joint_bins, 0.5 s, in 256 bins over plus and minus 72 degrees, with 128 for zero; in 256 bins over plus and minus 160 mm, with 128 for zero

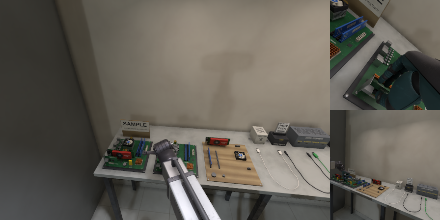R joints -20 90 57 -16 -57 32, 660 200 72, -2 3 -100, 99 -10 -3, 14, tips 15 33 121, 23 62 122, 7 63 123, -8 30 73, -18 31 65. Torso joints 635. Base. Camera 44 173 782, 85 1 -52, 2 -100 0

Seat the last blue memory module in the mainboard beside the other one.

149 134 131 167 127 58 41 128 128 128 128 128 128 128 128 128 128 129 132 128 129 132 128 128 128 128
